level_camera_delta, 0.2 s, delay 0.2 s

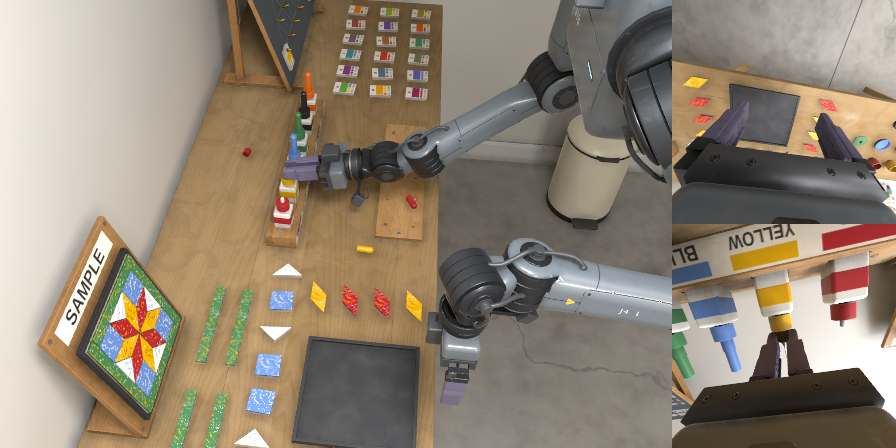R -92 1006 1065, -97 21 11, -11 0 -99, 15. L 176 910 536, 0 100 0, -11 0 -99, 94. Base. Camera 1119, 0 74 67, 100 0 0

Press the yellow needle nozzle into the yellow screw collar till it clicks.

R503502499500500498485 L501500499500500500500 B500500500
